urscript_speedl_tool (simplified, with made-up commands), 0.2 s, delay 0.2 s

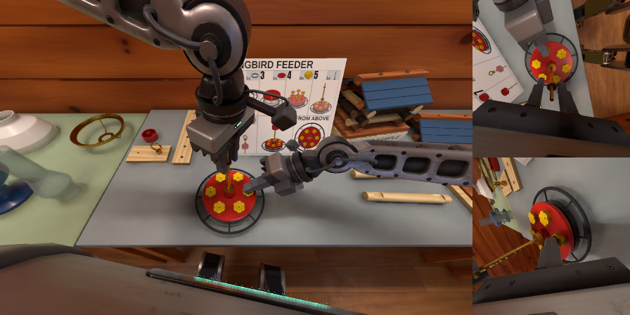R 33 372 195, -76 65 -1, 65 76 2, 0. L -18 256 193, 0 100 0, -55 0 -83, 28. Base. Head 10 52. Camera 445, 0 78 62, 100 0 0

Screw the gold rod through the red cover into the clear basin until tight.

right: speedl(in_tool([0.000, 0.000, 0.000, 0.00, 0.00, 0.00]), a=5)
right: rq_move(255)
left: speedl(in_tool([0.002, 0.003, -0.002, 0.01, 0.00, 0.02]), a=5)
left: rq_move(255)
set_base([0.000, 0.000, 0.00])
set_head([0.00, 0.00])
